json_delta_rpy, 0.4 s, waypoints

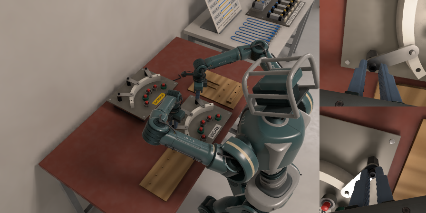R 500 -114 68, 0 0 -100, 63 -78 0, 12. L 448 135 66, 0 0 -100, -98 -18 0, 21. Base. Camera -215 813 1239, 51 -45 -74, -69 -72 -3

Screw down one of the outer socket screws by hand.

{"right": {"position": {"x": -0.4, "y": 0.1, "z": -3.6}, "grip": 0.00}, "left": {"position": {"x": -0.4, "y": 0.1, "z": 0.3}, "grip": 0.00}, "base": {"forward": 0.0, "left": 0.1, "turn_left": 0.0}}
